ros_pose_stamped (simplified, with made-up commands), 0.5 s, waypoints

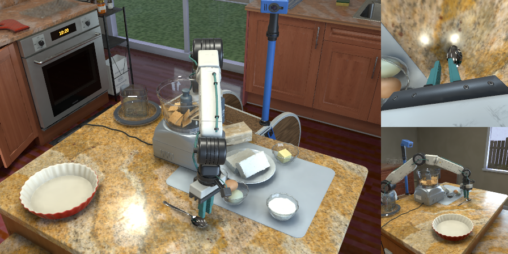R 838 452 949, 11 -2 -99, 99 -4 11, 19. Camera 1534 1024 1858, -62 -56 -55, -65 76 -3
pose: {position: {x: 0.8376, y: 0.4519, z: 0.9495}, orientation: {x: 0.722, y: 0.690, z: 0.032, w: 0.045}}
gripper: {position: 0.0191}

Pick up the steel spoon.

pose: {position: {x: 0.8651, y: 0.4123, z: 0.9426}, orientation: {x: 0.725, y: 0.683, z: 0.040, w: 0.077}}
